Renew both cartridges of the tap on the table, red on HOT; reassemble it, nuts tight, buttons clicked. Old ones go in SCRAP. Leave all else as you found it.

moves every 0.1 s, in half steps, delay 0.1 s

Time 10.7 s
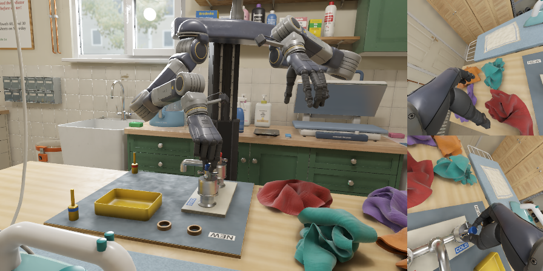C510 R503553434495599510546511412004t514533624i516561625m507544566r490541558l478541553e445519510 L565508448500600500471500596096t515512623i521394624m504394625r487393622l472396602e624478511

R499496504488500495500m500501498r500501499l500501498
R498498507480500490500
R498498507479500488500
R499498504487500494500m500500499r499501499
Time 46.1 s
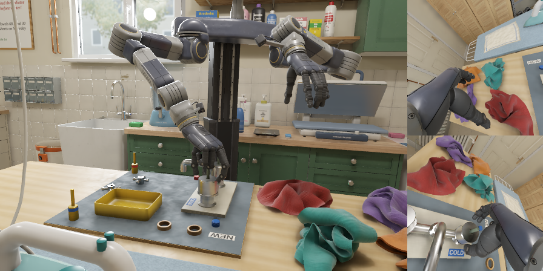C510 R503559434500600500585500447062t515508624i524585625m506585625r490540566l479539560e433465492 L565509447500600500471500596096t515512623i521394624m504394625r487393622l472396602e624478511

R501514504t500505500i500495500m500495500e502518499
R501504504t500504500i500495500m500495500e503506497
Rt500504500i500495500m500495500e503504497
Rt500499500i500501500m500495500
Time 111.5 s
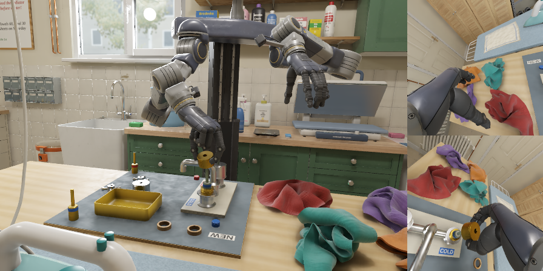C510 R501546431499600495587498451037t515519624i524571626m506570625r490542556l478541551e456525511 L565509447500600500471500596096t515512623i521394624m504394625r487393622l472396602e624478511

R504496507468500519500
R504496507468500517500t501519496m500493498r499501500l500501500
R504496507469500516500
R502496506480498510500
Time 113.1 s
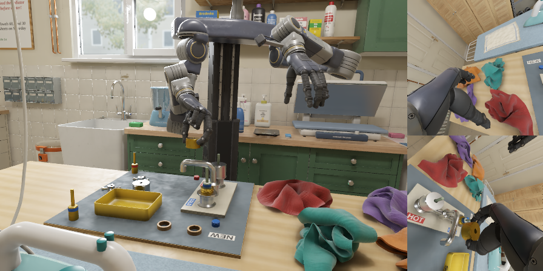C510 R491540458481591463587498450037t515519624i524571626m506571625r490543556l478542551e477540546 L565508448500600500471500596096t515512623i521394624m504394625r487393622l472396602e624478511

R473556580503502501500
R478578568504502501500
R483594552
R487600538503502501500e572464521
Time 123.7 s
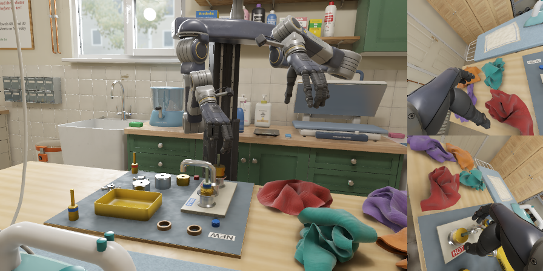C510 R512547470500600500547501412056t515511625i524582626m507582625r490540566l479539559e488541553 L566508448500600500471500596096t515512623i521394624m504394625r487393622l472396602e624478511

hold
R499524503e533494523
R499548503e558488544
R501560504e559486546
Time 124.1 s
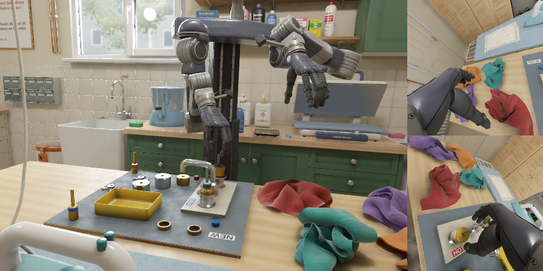C510 R512551470500600501546501411056t515511625i524582626m507582625r490540566l479539559e491540556 L565509448500600500471500596096t515512623i521394624m504394625r487393622l472396602e624478511

R501564504t500504500i500496500m500496500e546486540
R499552503t500505500i500495500m500495500e530488528
R499536503497500499500t500505500i500495500m500495500e516492516
R499520503t500504500i500495500m500495500e507498508
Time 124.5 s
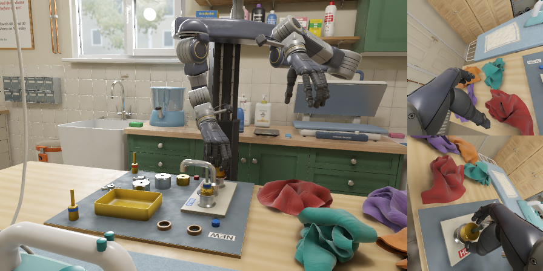C510 R512563470500600500547500412048t515515625i524578626m507578625r490540566l479539559e501537564 L566508448500600500471500596096t515512623i521394624m504394625r487393622l472396602e624478511

Rt500504500i500494500m500495500e503500501
R501500502t500504500i500494500m500495500
R501500502t500504500i500494500m500495500
Rt500505499i499497499m500497499
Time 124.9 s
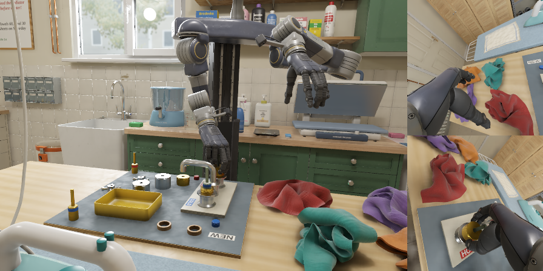C510 R512565470500600499547499412040t515518625i524573626m507573626r490540566l479539559e503536566 L566509448500600500471500596096t515512623i521394624m504394625r487393622l472396602e624478511

Rt501517496i499492498m499493497r500500498l500501498
Rt502528492i498487496m499488495r500500497l501500497
Rt503530491i498485496m499487495l501500497
Rt503530491i498484496m500486495r500500497l501501497
Rm500486496r500500497l501501498
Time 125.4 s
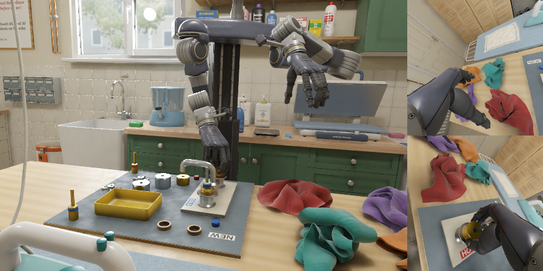C510 R512565470500600500547499412036t515521624i523572625m505572625r490540563l479539556e503536566 L566509448500600500471500596096t515512623i521394624m504394625r487393622l472396602e624478511

R500498500500498500500t502529491l500500498
R501498502500490500500r500500497l500500498
R499498503500480500500
R499498503500464500500
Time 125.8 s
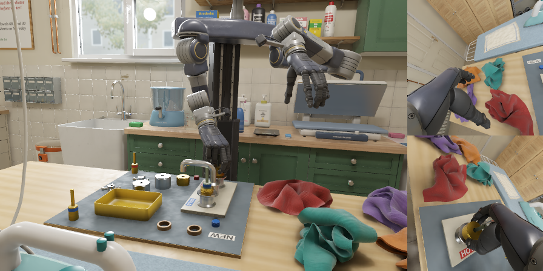C510 R512565470500600500551500414036t515521624i524572625m506572625r490540559l479540553e502537565 L566509448500600500471500596096t515512623i521394624m504394625r487393622l472396602e624478511

R499498503500450500500r500501498l500501499
R499498503500440500500
R501498502500434500500
R501498502500432500500t501529491r500501499l500501499
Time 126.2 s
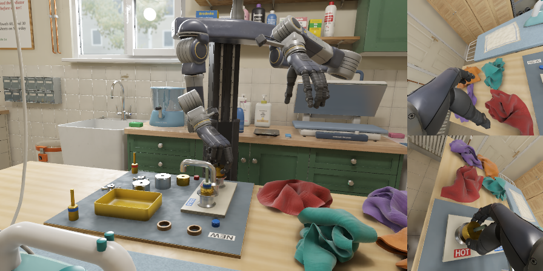C510 R512565470500600500580500440036t515521624i524572625m505572625r490541557l479541552e493540557 L566509448500600500471500596096t515512623i521394624m504394625r487393622l472396602e624478511

R499498503500436500500
R499498503500460500500
Rr499501499
hold
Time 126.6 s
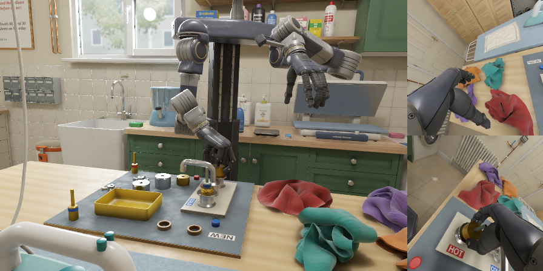C510 R512565470500600500597500474036t515521624i524572625m505572625r490542557l478541551e480541545 L566509447500600500471500596096t515512623i521394624m504394625r487393622l472396602e624478511

hold
R501498502500466500500t501527492i498485496
R500498500500430500500t501524494i499486497m501488496e427484422
R500498500500416500500t501522494i499488497m501489496
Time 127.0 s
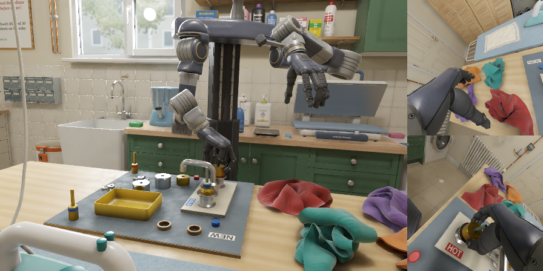C510 R512565470500600500600500492036t514520624i524572625m506572625r490543556l478542551e477541542 L566508448500600500471500596096t515512623i521394624m504394625r487393622l472396602e624478511

R499498503500416500500t501521495i499489498m500490497
R499498503500416500500t501520495
R501498502498416501500t501519496m500490497e461454410
R501498502498416501500t501518496i498489498e453438404
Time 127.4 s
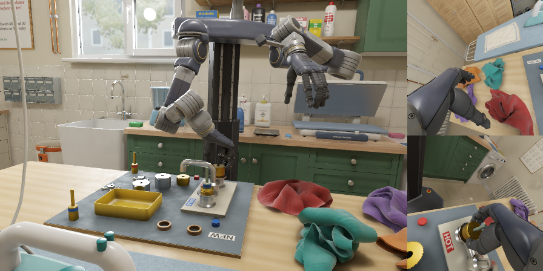C510 R512565470500600500585500553037t515521624i524572626m506572625r489543556l478542551e465534523 L566509447500600500471500596096t515512623i521394624m504394625r487393622l472396602e624478511

R501498502500422500500t500514497i499492498m500493498e455430405
R498498501500454500500t500505499i500498499m500498499e472448438
R498498501500488500500t500499500i500501500m500501500
R499498503500506500500t500498500i500502500m500502500e488492495
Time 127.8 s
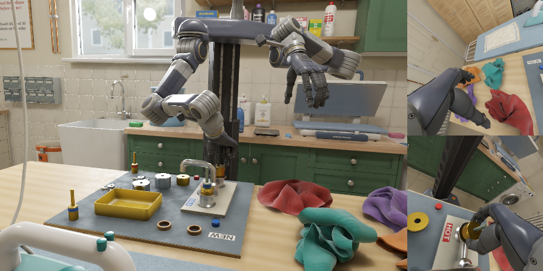C510 R512565470500600500554500584038t515520624i525573625m506574625r489543556l478542551e456522506 L566509447500600500471500596096t515512623i521394624m504394625r487393622l472396602e624478511

R501498504500520500500t500496500i500502500m500502500e485498507
R501500502500556500500t500496500i500504500m500503500
R501502502500590500500t500496500i499504500m500504500r500499502l500500503
R501500504500604500500m500502500r500498506l500499503
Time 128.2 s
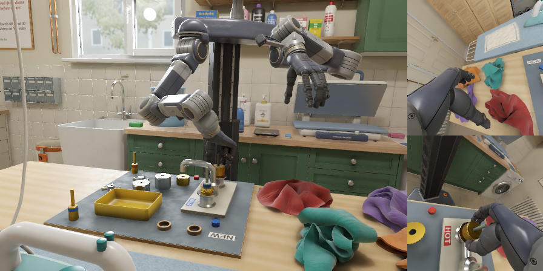C510 R512565470500600500576500564046t514516624i525577626m506577625r490543556l478542551e453523510 L565509447500600500471500596096t515512623i521394624m504394625r487393622l472396602e624478511

R501498504498608501500r501498506l501498506
R501498504500604500500r500500502
R503498503500600500500r500500502l500500503
R503498503500590500500r500499503l500500502
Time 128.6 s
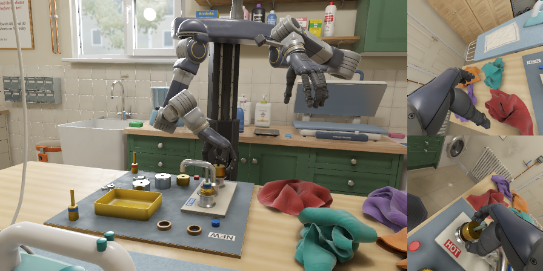C510 R512565470501600500600499490049t514514624i524579625m506579625r490541562l479540557e461536535 L565508448500600500471500596096t515512623i521394624m504394625r487393622l472396602e624478511

R504496499498578501500
R502498499501572502500r500500502e654492562
R501500504503582501500t500501500r500501502l501500501e631472569
R501504508503596501500
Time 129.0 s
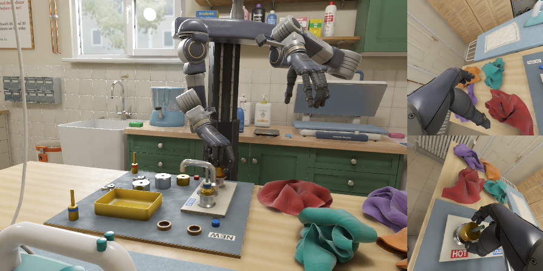C510 R512564469501600500575499434049t515514624i524579625m506579625r490540565l478540559e496540554 L566509448500600500471500596096t515512623i521394624m504394625r487393622l472396602e624478511

R499502509501606502500r500500501
R500502506501608502500e633416561
R501502504501600502500
R503500501499590503500
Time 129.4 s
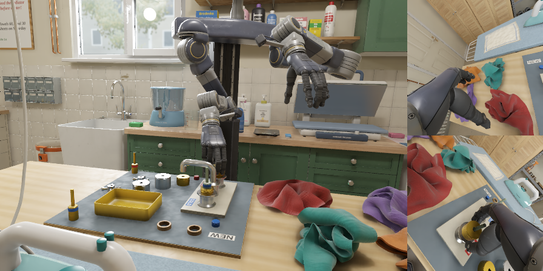C510 R512565471502600501505501400049t515515624i524579625m506579625r490540566l479540559e524526569 L566509448500600500471500596096t515512623i521394624m504394625r487393622l472396602e624478511

R504500501499584503500t500507500i500493500m500495500e607388487
R504500501501578502500t500510500i500490500e578412475
R504500499501574502500t500504500i500495500m500495500e543450471
R502498499499558503500t501498500i500501500m500495500e513490481
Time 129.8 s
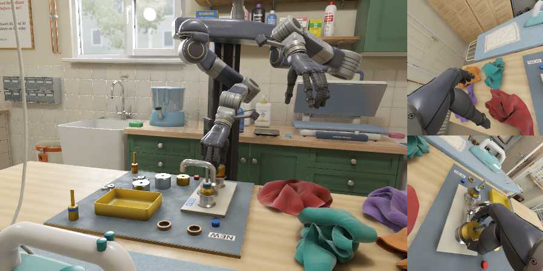C510 R512565471501600501445501417039t513520624i524574626m506575626r490540566l479540559e546504568 L566509448500600500471500596096t515512623i521394624m504394625r487393622l472396602e624478511

R500498500498528501500t502503499i499497499m500498499e494514494
R497500503t501511498i499493498m500496498r500500498l500500498e486520502
Rt501515498i499492499m500495498r500500497e486520502
R499500503500480500500t501513498r500500497l500500497e465542515
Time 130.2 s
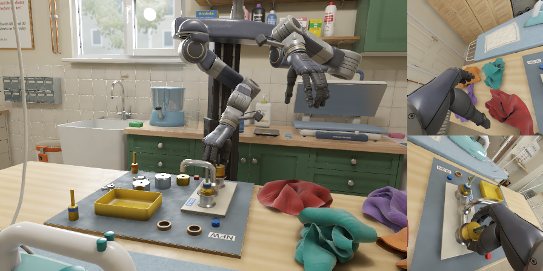C510 R512565470500600499430500429038t515520624i524572625m506573625r490540565l479540558e547504567 L566508448500600500471500596096t515512623i521394624m504394625r487393622l472396602e624478511

R499500503502444499500r500500497e436566531
R499502503502416499500t500514497i499492498r500500497l501500498
R497502503500408500500m500494498r500500497l501501498
R497500503500406500500t500516497i499490498m500493498r500500497l500501498
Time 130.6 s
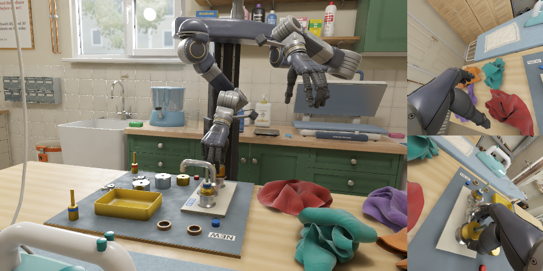C510 R512565470500600500468500405037t515521624i524572625m506573625r490540561l479540556e535516572 L566508448500600500471500596096t515512623i521394624m504394625r487393622l472396602e624478511

R498500501500402500500l500500498
R498500501500402500500t499516496r500501497l500500498
R498498501499402498500l500501498e399556440
R498500501499402498500
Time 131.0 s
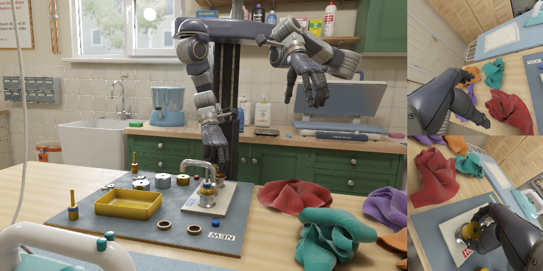C510 R512565470500600500539500408037t515520624i524572625m507573625r490540558l479540553e510533568 L566508448500600500471500596096t515512623i521394624m504394625r487393622l472396602e624478511

R498500501500402500500
R498498501500402500500t500518496i499492498r499501499l500501499
R498498501500402500500
R498500501502402499500e374490395
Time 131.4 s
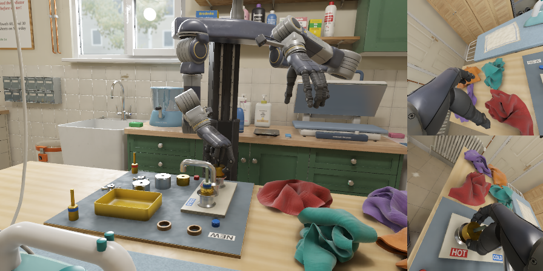C510 R512565470500600499591500459037t515520624i524571625m507572625r490541557l478542552e487541552 L566509448500600500471500596096t515512623i521394624m504394625r487393622l472396602e624478511

R499500503502402499500t499518496r500502499
R497500503502402499500
R498498501500402500500
R500498500500402500500e457448392
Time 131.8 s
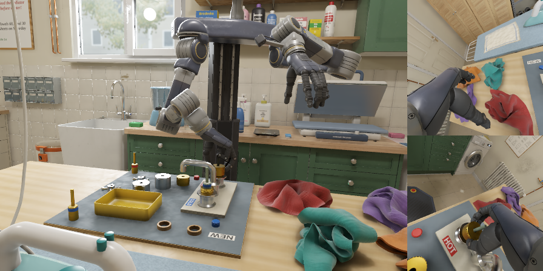C510 R512565470500600500594500533037t514521624i524572625m507573625r490543556l478542551e465536529 L565509447500600500471500596096t515512623i521394624m504394625r487393622l472396602e624478511

R501498502500404500500e456430388
R501498502500416500500t500511498i499494499m500496499e458420396
R500498500501454502500t500503500i500499500m500499500e473444435
R501498502501492502500t500499500i500501500m500501500
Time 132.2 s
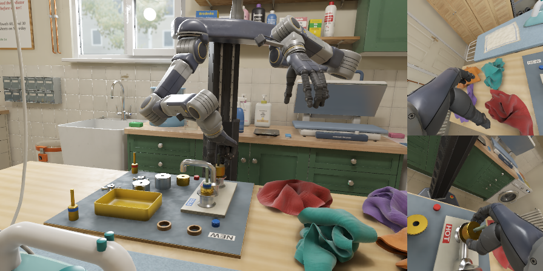C510 R512565470501600500555500584037t515521624i524573625m507573625r490543556l478542551e455522507 L565509447500600500471500596096t515512623i521394624m504394625r487393622l472396602e624478511

R499500503500510500500t499497500i500502500m500502500e489492497
R499500503500526500500t499496500i500503500m500503500e483500514
R499502503500562500500t500496500i500504500m500504500
R499502503500594500500
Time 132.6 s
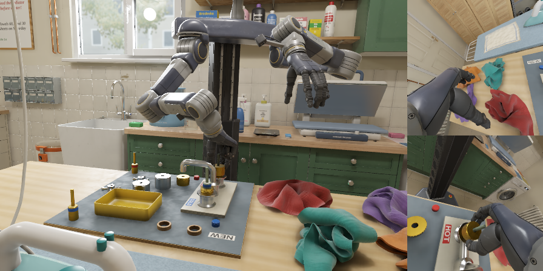C510 R512564470500600499566500575044t514517624i524576625m507576625r490543556l478542551e452520506 L566509448500600500471500596096t515512623i521394624m504394625r487393622l472396602e624478511

R499500504500608500500r500498503l501498503
R499500504500608500500i499501500r500499503l500499503
R501500504500602500500r500498506l500499504
R503498503500596500500r500499504l500499502
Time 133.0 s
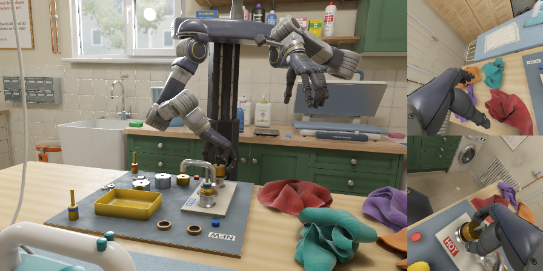C510 R512565470500600500600500505048t514515624i524578625m507578625r490542559l478541554e455532530 L565508448500600500471500596096t515512623i521394624m504394625r487393622l472396602e624478511

R503498501500574500500l500499502
R503498501500552500500r500500502l501498503
R500498500501542502500r500500502e649506541
R501498502501540502500r500500502l501499502e644492532
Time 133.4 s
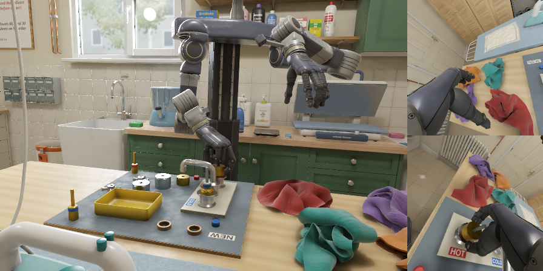C510 R512564470501600499589499455049t514515624i523578625m507578625r490541563l478539557e480541549 L566508448500600500471500596096t515512623i521394624m504394625r487393622l472396602e624478511

R502500506501542502500r500500502l500500502e607482533
R502500506501564502500r500500502e590472551
R499500504500590500500
R498502507500604500500
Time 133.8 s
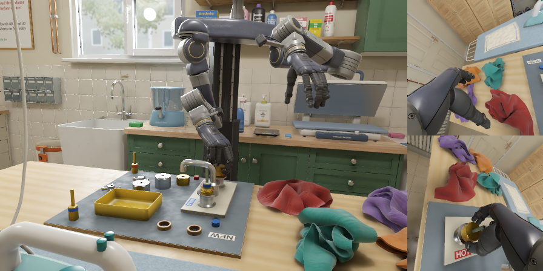C510 R512564470500600500561500421049t514515624i523578625m507578625r490541566l478539560e507537558 L566509447500600500471500596096t515512623i521394624m504394625r487393622l472396602e624478511

R499502504501608502500
R501498502501598502500
R502496499498588501500e618386502
R501498497498582501500t501505500i500495500m500495500e598392486
